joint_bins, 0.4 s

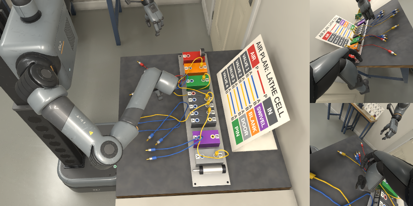R joints 44 49 -61 114 83 -61 -37, 443 -24 98, -3 -4 -100, -16 99 -4, 11, tips 17 27 107, 26 65 109, 6 44 74, -13 40 66. L joints 29 104 -57 120 123 -29 -53, 439 355 124, 1 1 -100, -57 82 1, 39, tips 17 -8 116, 27 -84 117, 6 -44 75, -13 -40 66. Torso joints 722. Base. Camera 451 -737 1137, -2 54 -84, 100 -4 -5

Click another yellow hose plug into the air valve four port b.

139 90 112 96 155 95 137 36 128 128 128 128 128 128 128 128 128 128 128 128 128 128 128 128 128 128 128 106 128 128 128 128 128 128 128 128 128 128 128 128 128 128 128 128
